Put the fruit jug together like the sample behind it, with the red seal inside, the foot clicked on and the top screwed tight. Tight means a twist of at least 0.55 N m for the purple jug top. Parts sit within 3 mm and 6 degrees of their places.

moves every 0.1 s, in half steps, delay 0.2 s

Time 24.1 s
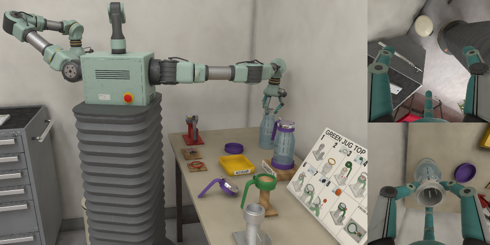C519 R616621665494600501401494510045t500472645i527517646m473517646e576559609 L359572683500600500599500484142t500582647i571459647m429459647e306504637

R497496497t500499500i501500500m499500500 L483518495500502500500t500488500i490506500m510506500
Rt500498500i501501500m499501500 L467538490500504500500t500490500i490506500m510506500
Rt500497500i502501500m498501500 L452560486500508500500t500493500i491505500m509505500
R497498497t500496500i503502500m497502500 L434584482500510500500t500494500i490506500m510506500
Rt500489500i510505500m490505500 L423600479500512500500t500495500i490505500m510505500
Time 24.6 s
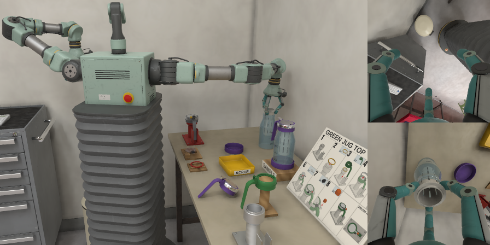C519 R616621665494600501401494510049t500470646i529517646m471517646e576559609 L357575682500600500599500483124t500570647i561465647m439465647e302511638

R496494499t500486501i511506500m488506500 L423600479500512500500t500494500i490505500m510505500e449612462
R496488499m491505500 L430592481500510500500t500493500i490506500m510506500e460600461
R498482499 L440582484501510502500t500492500i496502500m504502500e474570463
R491472502500496500500t500497500m499501500 L454580486501512502500t500492500i496503500m504503500e484542470
R479460506500490500500i501500500 L467582490501512502500t500492500i497502500m503502500e491526483
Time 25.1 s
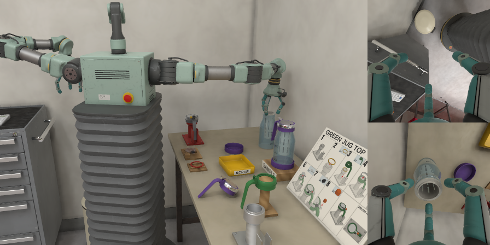C519 R615620665494600501401494510075t500455647i540523646m460523646e576559609 L342595679501600500597499476093t500559647i545474647m455474647e290534630

R462452514501482498500 L494574498499512502500t500502500i498501500m502501500
R444452521501476498500 L522558509500512500500t500496499i489507498m511507498
R432456525501472498500 L543544517500512500500t500498500i499501500m501501500
R422462529501468498500 L560534522500510500500t500496500e519704589
R417468532502464499500 L574526524500508500500t500497500e538698603
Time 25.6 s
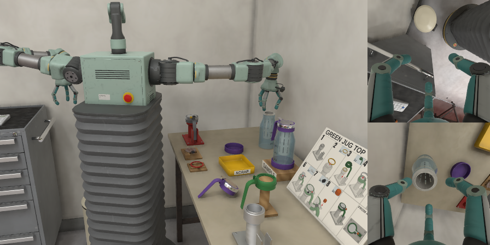C519 R609613668495600501400495501078t500453646i541524646m460524646e576556607 L340609679500600500595500468078t500553647i539478646m461478646e289547633

R414472530502462499500 L586520528501506498500e555656610
R401470531502456499500 L603518533500510500500t500498500e572610628
R385466528501450498500 L618520538500512500500
R370460522501444498500 L630522539499514502500
R362458513501440496500 L633522536502514501500
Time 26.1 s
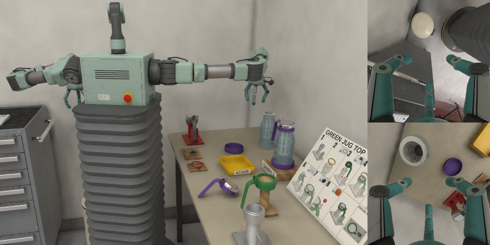C519 R594607674496600501403496478078t500453646i541524646m460524646e576555606 L354614684501600500593499463080t500549647i541477647m459476647e296574649

R358456505501440496500 L635524524502514501500
R356456499501440498500 L636524507502514501500e620544607
R355454496501440498500 L639522490500514500500
R355456496501440498500 L639522475501514498500
R355456496501442498500 L639522467501512498500
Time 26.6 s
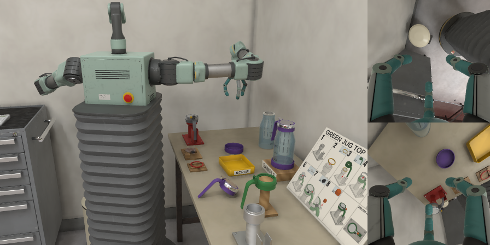C519 R568600678499600500419499441078t500453646i541524646m460524646e576554608 L381620690499600500589500454079t500548647i541476647m459476647e317585675

R357456497498446499500 L639522462501512498500e638520571
R368458496498456499500e481476571 L639522462501514498500e639506565
R384464497498466499500 L639520462501514498500e639494558
R411472496500478500500 L639520462501514498500e641486551
R439480496 L637520462501514498500e640480542
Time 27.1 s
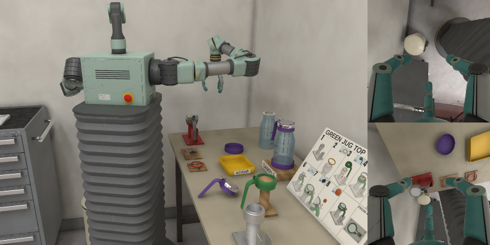C519 R537591678500600500449500414078t500453646i541524646m460524646e573549621 L412625684499600500584500445079t500548647i541476647m459476647e350590693

R464488495 L626520463501512498500e631476531
L612518467501510498500e612474523
L583512475501508498500e583476515
L556508481e556482508
L528504490
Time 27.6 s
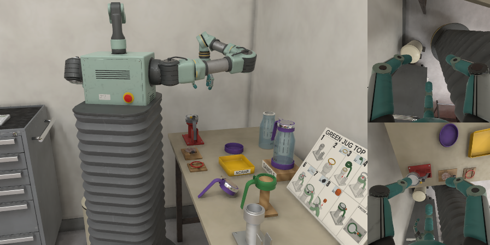C519 R527588677500600500456500410078t500453646i541524646m460524646e571548626 L438630677499600500579501438079t500548647i541476647m459476647e375586700

L512500495
L501498496498502499500
hold
L499498498
hold
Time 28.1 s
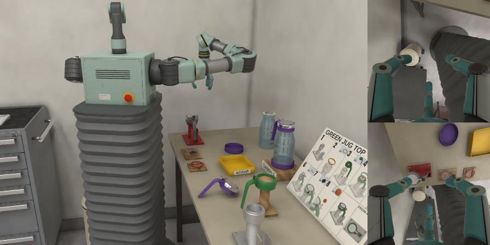C519 R527588677500600500456500410078t500453646i541524646m460524646e571548626 L443631676500600500578500437079t500548647i541476647m459476647e379584700

B500500499
B500500494
B500501486
R497496497500498500500 B500502477
B501502469
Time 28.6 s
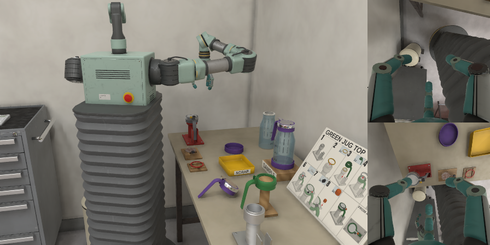C519 R528588676500600500455500411078t500453646i541524646m460524646e572548624 L444631676500600499577500436079t500548647i541476647m459476647e381584701

B501502462
B501503454
B501504447
B501504441
R496496499 B501504435
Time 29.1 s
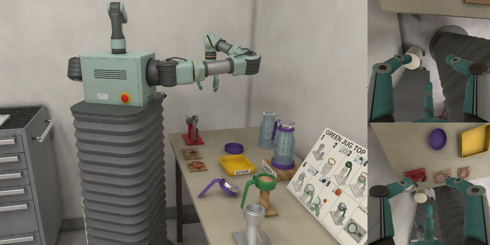C519 R537588662500600500443500418078t500453646i541524646m460524646e573548602 L454631674500600499567500426079t500548647i541476647m459476647e396584708

B502505430
B502505426
B502505422
B502505420
B502505418
